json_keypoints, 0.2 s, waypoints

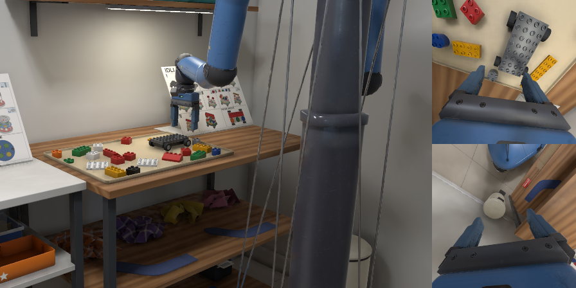R 325 -303 145, 0 0 -100, 34 94 0, 94. L 497 226 82, -1 0 -100, 81 59 -1, 80. Base. Camera -1282 786 487, 90 -35 -25, -35 -94 4
{"right": {"points": [325.2, -303.5, 265.2, 306.0, -356.9, 145.1, 344.4, -249.6, 145.3]}, "left": {"points": [497.5, 226.5, 202.5, 537.1, 255.8, 82.2, 456.5, 196.6, 82.8]}, "base": [0.0, 0.0, 0.000]}

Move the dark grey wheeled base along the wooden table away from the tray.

{"right": {"points": [325.5, -303.7, 264.9, 306.2, -357.2, 144.9, 344.6, -249.9, 145.0]}, "left": {"points": [493.1, 263.1, 187.0, 536.9, 287.9, 67.1, 449.7, 238.9, 66.9]}, "base": [0.1, -0.1, 0.000]}
